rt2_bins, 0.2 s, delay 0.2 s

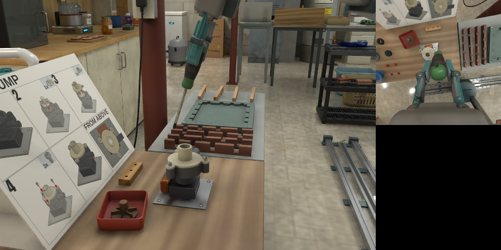R 812 329 291, 30 -4 -95, -12 -99 0, 32. Base. Camera 678 1035 407, 20 -92 -35, -98 -21 0

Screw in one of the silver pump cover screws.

0 134 131 120 129 140 144 254 128 128 128
